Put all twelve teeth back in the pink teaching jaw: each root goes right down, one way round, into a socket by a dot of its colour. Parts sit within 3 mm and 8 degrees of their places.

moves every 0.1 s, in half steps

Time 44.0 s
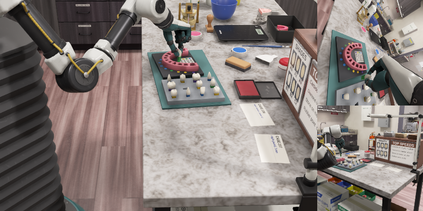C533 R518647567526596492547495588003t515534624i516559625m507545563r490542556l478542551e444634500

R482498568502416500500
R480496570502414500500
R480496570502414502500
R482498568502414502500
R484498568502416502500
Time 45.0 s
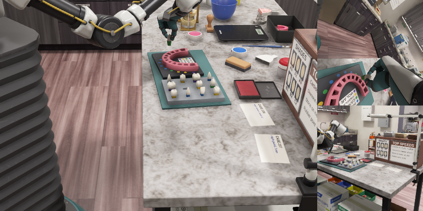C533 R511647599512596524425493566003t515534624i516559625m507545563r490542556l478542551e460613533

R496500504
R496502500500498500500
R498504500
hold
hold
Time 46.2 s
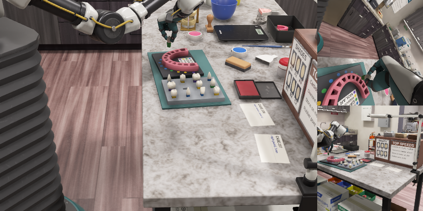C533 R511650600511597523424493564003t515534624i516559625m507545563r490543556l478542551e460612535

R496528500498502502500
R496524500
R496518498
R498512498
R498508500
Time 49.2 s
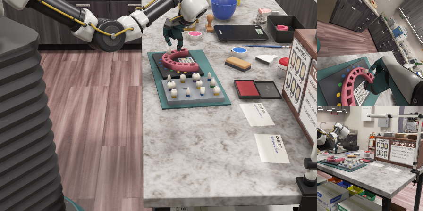C533 R517653589511598517439493579019t515523625i516571625m506543573r490541564l478540558e461615527

R552496398492554510500m500500501
R552496398492556510500m500500501r500499501l501500501
R550496400494554510500r500499501
R546496410496548510500
R538498424496540508500r500500501l500500501
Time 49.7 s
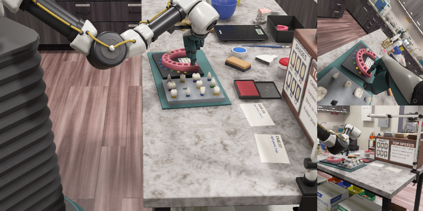C533 R530653563507600507482495598019t515523625i516571625m506543574r490540565l479539559e464616502

R530502442496532506500r500500501
R516508466498518504500
R506510482500510502500
R500510494
R498506498
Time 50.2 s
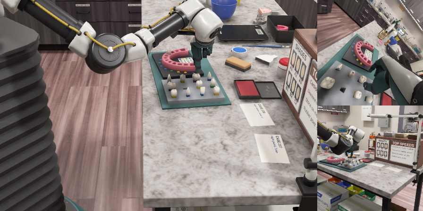C533 R534655556505600505495495600019t515523625i516571625m506543574r490540566l479539560e464615495

hold
R496498502
hold
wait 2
R498506500
R498516500500498500500
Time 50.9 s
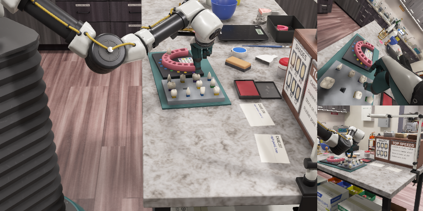C533 R534656556505600505495495600019t515523625i516571625m506543574r490540566l479539560e464615495

R496524500
R498524500498498498500t500506500i500496500
R498520498
R496514500
R496508500t500505500i500496500
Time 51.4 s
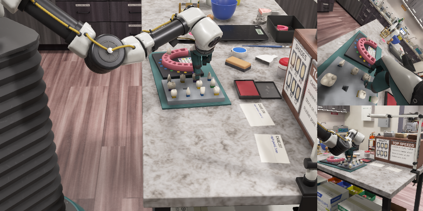C533 R534663556505600504494496600012t515528625i516568625m506543574r490540566l479539560e463617497

Rt500504500i500496500
Rt500504500i500496500
Rt500502499i500498499
Rt500508498i500493498m500500499r500500498l500500498
Rt501513496i501488496m500500497r500500497l501500497
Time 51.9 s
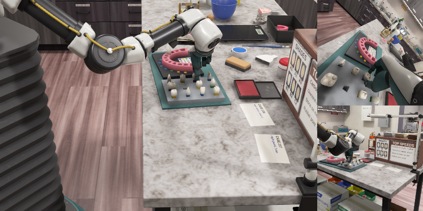C533 R534663556505600504494496600009t515530625i516565625m506543574r490540566l479539560e463617498

Rt501514495i502487496
Rt501515495i502486496m500500497r500500497l501501497
R496496500t501514496m500500497r500500497
Rm500500497l500500498
R496492498m500500497r500500497l500500498
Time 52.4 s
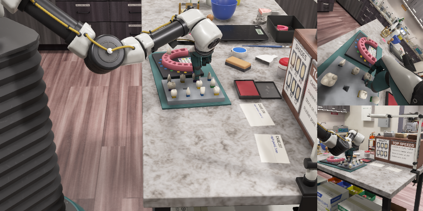C533 R534663556505600504494496600008t515531624i516564625m506543569r490540561l479540555e463617498

R498480498
R498462498i502487496m500500497r500501497l500501498
R496444500
R496430500m500500497r500501498l500501498
R496430508502500500500
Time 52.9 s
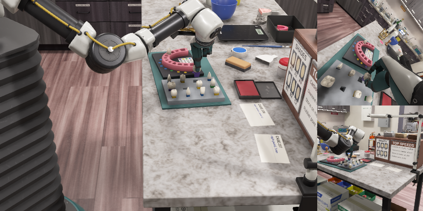C533 R534653556506600504494496600008t515531624i516564625m506543565r490541558l478541553e465614495

R494446524m500501498r500501498l500501498
R492466548504500502500
R492484576506498502500
R490494586508498500500
R490496578506500500500
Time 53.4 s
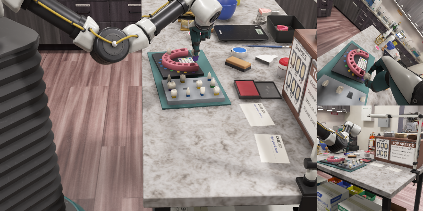C533 R533646568504600508493492599008t515531624i516564625m506544563r490542556l478542551e466614506

R492496552504500500500
R494498528
R496500510502500498500
R496502502
R498502500
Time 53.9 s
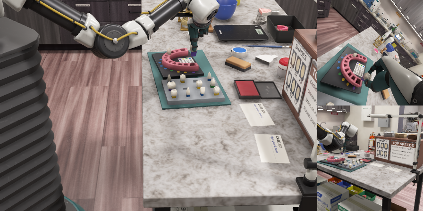C533 R532647578505599511493489599008t515531624i516564625m506544563r490542556l478542551e465614513

R498500500
hold
hold
R496504500496506500500
R496514500494512500500
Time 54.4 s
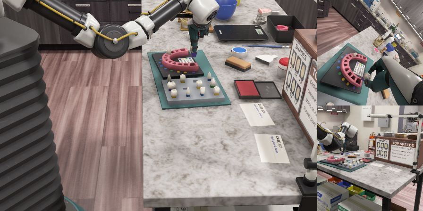C533 R533648578505599510494490599008t515531624i516564625m506544563r490542556l478542551e465615513

R496524502494512500500
R496528502
R498524502
R498518500
R498512498
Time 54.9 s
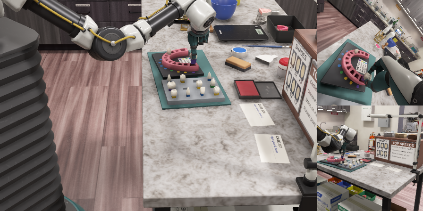C533 R533655578505600507500493600008t515531624i516564625m506544563r490542556l478542551e463617515

R496508498
hold
hold
hold
R496500500500504500500t502522492i503479492r499501500l500500501
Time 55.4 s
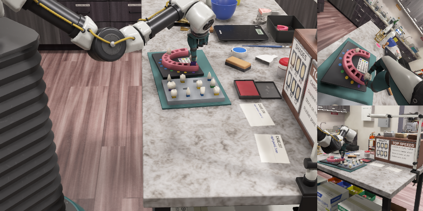C533 R533656578505600507500493600008t515531624i516564625m506544563r490542556l478542551e462617515

R496506500500506500500t503531486i505470487
R496514500t504532486
R496522500i506470486m500501500
R496528500i505469486l501500499
R496530500
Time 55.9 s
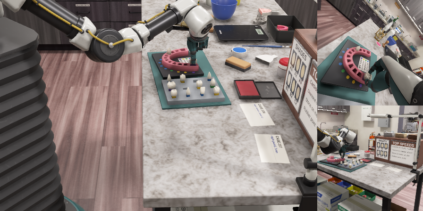C533 R533660578506600507502492600007t515533624i516564625m506545563r490543556l478542551e461618515

R498524500
R496516500
R496518500
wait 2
R496508500498498502500t502516495i501484495
R496500500498496502500t500501500i500499500
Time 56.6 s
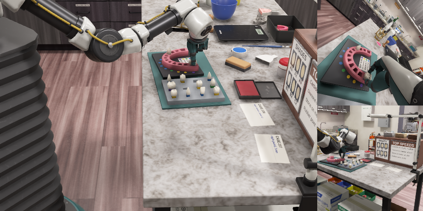C533 R533661578506600508502492600007t515532624i517564625m506545563r490543556l478542551e461618515

R498498500498496502500t500498500i500502500
R498494500t500496500i501504500
R496486500t500491500i500508500m500499503r500499502l500499501
R494476500t500490500i499509500m500499506r500499504l501497503
R494462498500500498500t500493500i498503500m500498508l501498505
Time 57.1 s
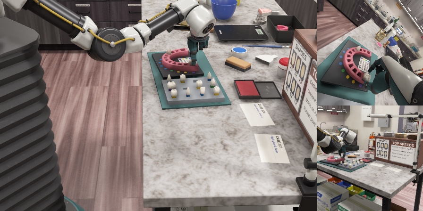C533 R533659578505600507500493600020t515524624i517572625m506544566r490542558l478541552e462618515

R494456494t500501500i498497500m500499508r500498508l501498508
R486464474500496494500t501511499i500492499m500500505r500499506l500500505
R474482450500494488500t500504500i499497500m500500503r500499505l500500504
R462494422500492480500t501509498i501491498m500501500r500500501l500500501
R454496408500492478500t501517495i502482495m500500497r500500497l500501498
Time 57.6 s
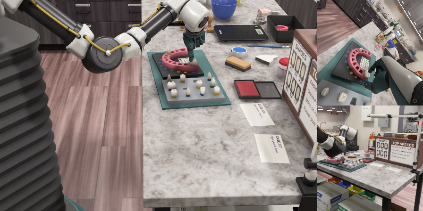C533 R529653569514599507496493600012t516528624i516568625m506543574r490540566l479539559e460621499

R456498416500490480500t499497501i499501501m500500501r500500501l501500500
R464502438500492484500r500500501
R478508466i498512503m500500502l500500501
R488510486500498496500l500500501
R496510498
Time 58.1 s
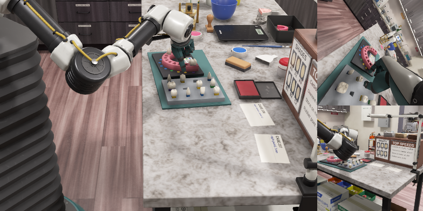C533 R521654554525596508490494599015t515526625i515568626m506544574r490540566l479539559e456617474

R498510500
hold
hold
hold
hold
R498506502
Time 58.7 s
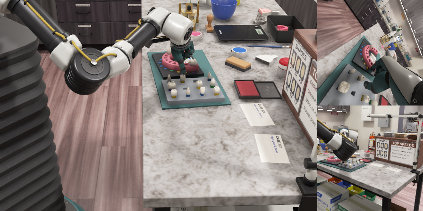C533 R521656554525596508490494599016t515525625i515569626m506544574r490540566l479539560e455617474

R498516502500502500500
R500524502
R500526500t500508500i500494500
R498522500
R496516500i500494500
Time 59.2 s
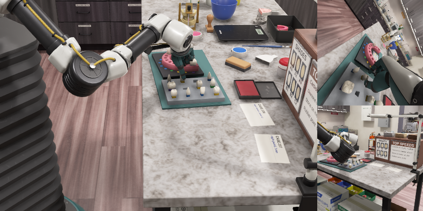C533 R522662554525596508491494599009t515530625i515565626m506543574r490540566l479539560e453620476

R498508500t501506500i501494500
R498502500t500501500i500498500
R498500502t501506498i501494498r500500499l500500499
Rt501512496i501489496m500500497r500500497l500500497
Rt502516495i503485495l501500497
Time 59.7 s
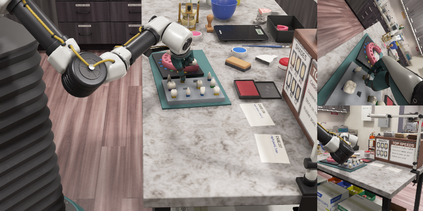C533 R522663554525596508491494599005t515532625i515562626m506543574r490540565l478539559e453621476

Rt502515495i502486496m500500497r500500497
Rt502515495m500500497r500500497l501501497
Ri502486495m500500497
Rm500500497r500500497
R498496500m500500497r500501497l500500498
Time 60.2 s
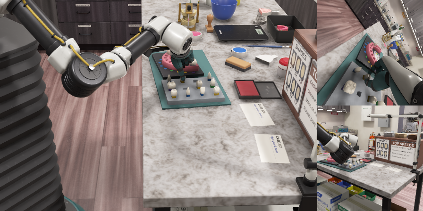C533 R522663554525596508491494599004t515533624i516561625m507544568r490540560l479540554e453621476

R498494500
R498482500m500500497r500501497l500501498
R498464500
R498446500t502515495m500500497r500501498l500501498
R498432502
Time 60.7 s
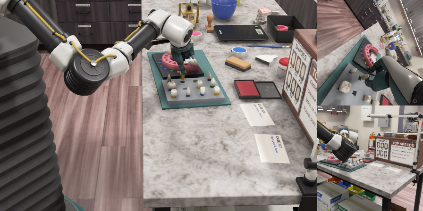C533 R522656554525596508491494599004t515533624i516561625m507544564r490542557l478541551e455618474

R496430512500498500500
R494444526502492500500m500501499r499501499l500501500
R490468554502482502500
R488484586502472502500
R484494612502464500500
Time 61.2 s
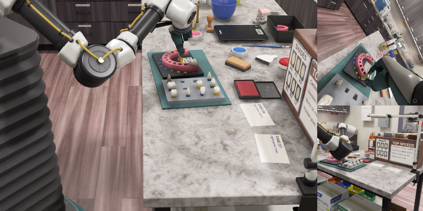C533 R520646564523596512479493598005t515533624i516561625m507545563r489542556l478542551e458619485

R480498624502460500500
R478498626502458500500
R480496620502458502500
R482494602502464500500
R484494580502472500500
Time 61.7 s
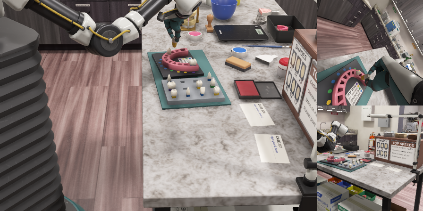C533 R516646598516596522444491583005t515533624i516561625m507545563r489543556l478542551e459618525

R488496554502482500500
R494496528502490500500
R496500510
R496504502
R496504500
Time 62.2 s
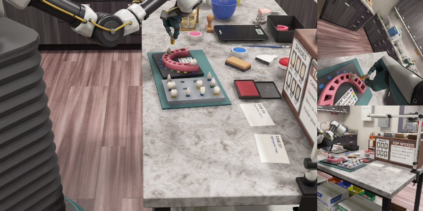C533 R515647604514596524439490579005t515533624i516561625m507545563r489543556l478542551e459613534

hold
hold
hold
R496504500498500498500
R496514500498500496500
R496524500498502496500
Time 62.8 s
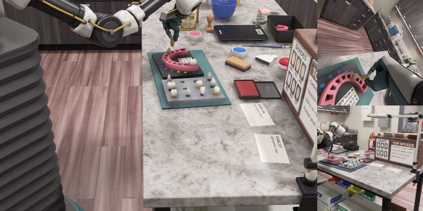C533 R515650604516596523439491579005t515533624i516561625m507545563r489543556l478542551e459614534

R496528500
R496526500
R498518500
R498510500
R496506500
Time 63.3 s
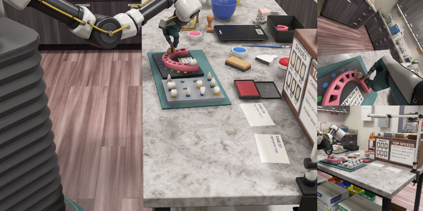C533 R515656604516596522440492579005t515533624i516562625m507545563r489543556l478542551e457615534

R496502500
hold
hold
hold
R496502500500504500500t503523491i504478491m500500501r500500501l501499500
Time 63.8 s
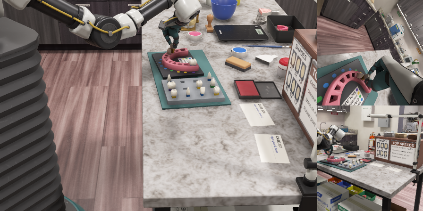C533 R515656604516596522440492579005t515534624i516562625m507545563r489543556l478542551e457615534

R496506500500508500500t505532485i506469485
R496514498t504533485r500501500
R496520498i505468484m500500499
R498524500t505532485
R498524500l500501500
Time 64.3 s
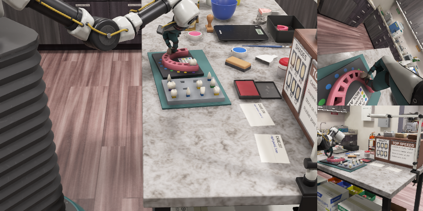C533 R515661604517596522442492581004t515534624i515561625m507545563r490543556l478541551e456617534

R498518500
R496518500498502500500
hold
R498518502
hold
hold
